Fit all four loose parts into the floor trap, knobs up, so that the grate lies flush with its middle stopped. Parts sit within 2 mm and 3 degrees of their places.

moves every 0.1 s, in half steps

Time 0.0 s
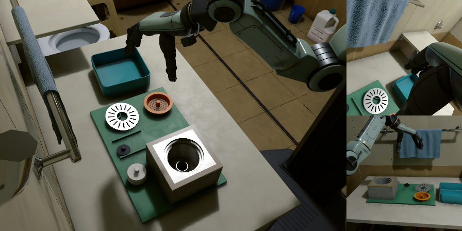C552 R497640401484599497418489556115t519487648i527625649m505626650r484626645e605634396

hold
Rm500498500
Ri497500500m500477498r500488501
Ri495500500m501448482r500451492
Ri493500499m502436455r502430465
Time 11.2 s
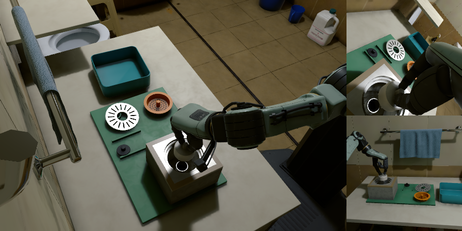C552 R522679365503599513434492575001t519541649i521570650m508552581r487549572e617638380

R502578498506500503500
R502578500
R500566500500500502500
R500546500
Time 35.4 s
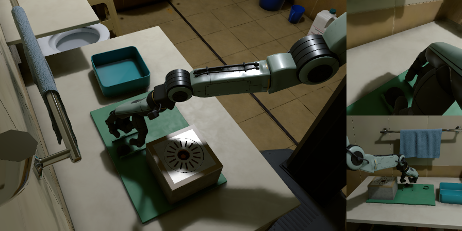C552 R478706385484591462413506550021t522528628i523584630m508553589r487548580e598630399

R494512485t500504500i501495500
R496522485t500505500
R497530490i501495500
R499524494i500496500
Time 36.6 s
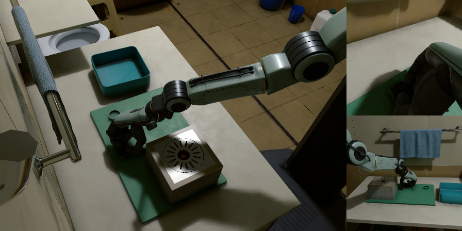C552 R477713382484591462413506550008t522536628i524574630m508553589r486548580e593627397

Rt500505500i500496500
Ri500495500
Ri501495500
Rt500502500i500499500
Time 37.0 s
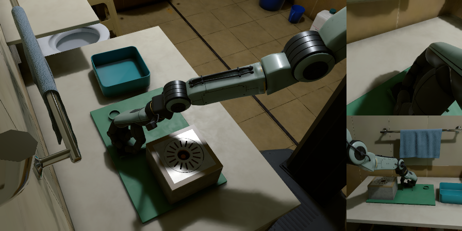C552 R477714382484591462413506550002t522540629i524569631m508553590r486548580e593627397

Rt500499499i500499499r500500499
Rt500502498i500497497m500500497r500500497
R500492500m500499496r500500496
R500484500t501503499i501496499r500500496
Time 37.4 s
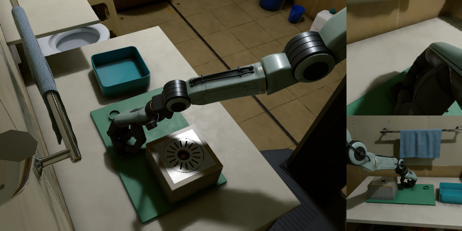C552 R477712382484591462414506550001t522540628i524569630m508552587r486548577e593627397

R500474500m500500496r500500496
R502464498m500500496r500500497
R502444498500504498500t500504499m500500496r500500497
R506428497502506498500i500497499m500500496r500501497
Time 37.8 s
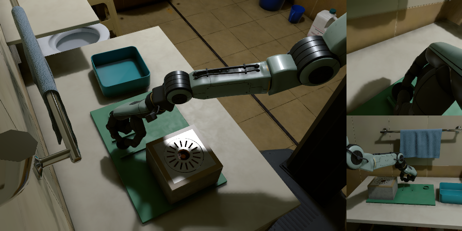C552 R477702381484591463415506552001t522540628i525568631m508552582r486549573e598630397

R519426492502510500500
R532428488502512500500m500501497r500501498
R547436482502514500500
R562446474502516498500i501496498r500501498
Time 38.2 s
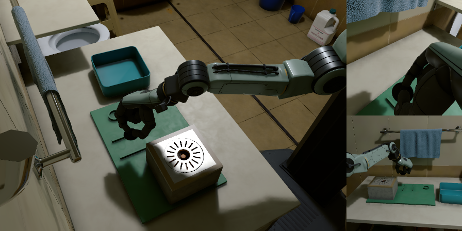C552 R486687379480592466420504560001t522541628i524568631m508553578r486550570e608636395

R579460470504516499500
R587472467504516499500
R591488466502516498500
R593500466502516498500
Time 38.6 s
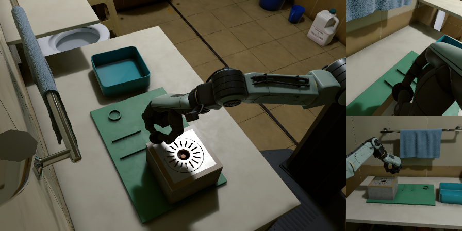C552 R505682372476593472429503570001t522541628i525568631m508553578r486550569e623642393

R589510468504514499500
R579518470502512498500
R559524478500508498500
R538526487
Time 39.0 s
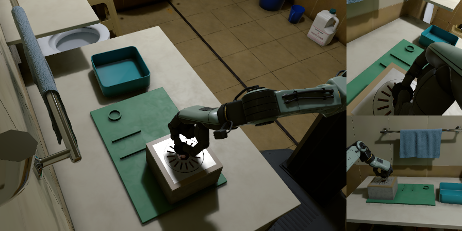C552 R520685367473593475434501575001t522541628i525568631m508553578r486550569e636645394

R519520492
hold
hold
R500500500
hold
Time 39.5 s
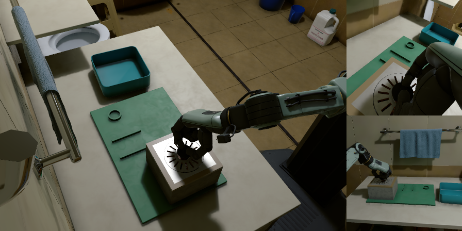C552 R522687366474593475434502575001t522541628i525568631m508553578r486550569e638646394

R500506500
R500514502502500502500
R500518502
R500516500
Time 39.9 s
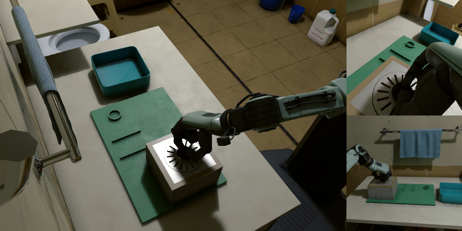C552 R522689366473593476434501575001t522541628i525568631m508553578r486550569e639646394

R500512500
R500510500
R500508500
R500506500
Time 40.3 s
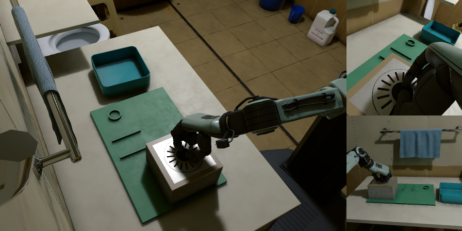C552 R522692366473593476434501575001t522541628i525568631m508553578r486550569e639646395

Rt502503499
hold
Rt501502500i500498499m500500501r500500501
Rt500501500i500499500
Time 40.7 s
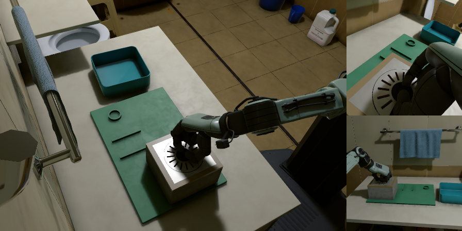C552 R522692366473593476434501575001t523540628i525568631m508553578r486550569e639646395

R500500500t499500500i501500500m500500499r500500499
R500498500i500501500m500500499r500500499
Rt500499500
R500492500i499501500
